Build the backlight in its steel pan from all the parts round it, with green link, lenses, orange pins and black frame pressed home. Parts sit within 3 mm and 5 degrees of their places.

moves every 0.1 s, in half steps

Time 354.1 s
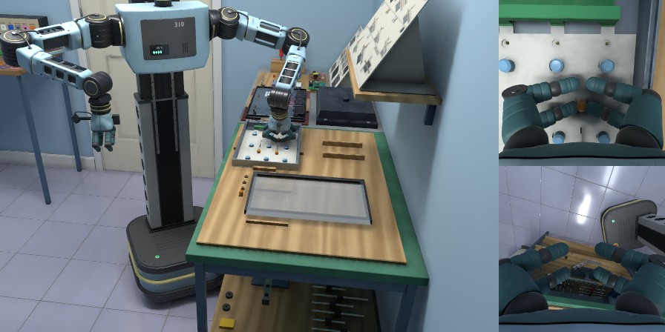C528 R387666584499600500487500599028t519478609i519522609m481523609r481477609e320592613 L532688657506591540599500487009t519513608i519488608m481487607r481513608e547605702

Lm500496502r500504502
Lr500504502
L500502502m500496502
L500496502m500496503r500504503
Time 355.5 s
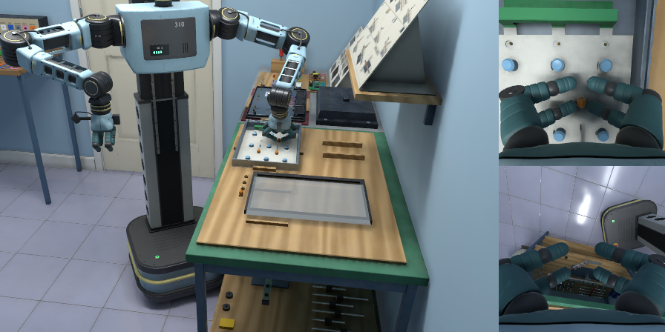C528 R387666584499600500487500599028t519478609i519522609m481523609r481477609e320592613 L532687657506591541599500487009t519512609i519487609m481487609r481513609e547605702

Lt500495500i500505500m500505500r500495500
Lt500495500i500505500m500501500r500499500
Lt500495500i500505500m500500499r500500499
Lt500498500i500503500m500501499r500499499
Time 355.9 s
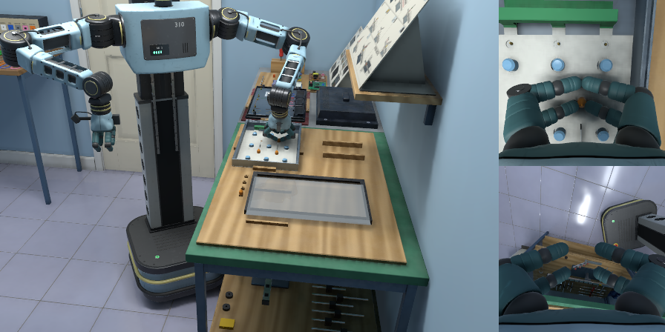C528 R387666584499600500487500599028t519478609i519522609m481523609r481477609e320592613 L532687657506591541599500487000t519506609i519493609m481488610r481512610e547605702

Lt500499498i500503497m500506496r500494496
L500506502t500500499i500501498m500504498r500496498
L500516502t500500499
L499524504
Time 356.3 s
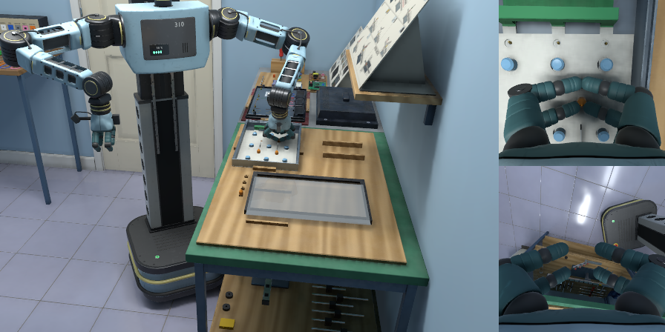C528 R387666584499600500487500599028t519478609i519522609m481523609r481477609e320592613 L532687657506591540599500487000t519507609i519493608m481490608r481510608e547605702

L499530504
L501530504500500502500
L501528504
L501514506
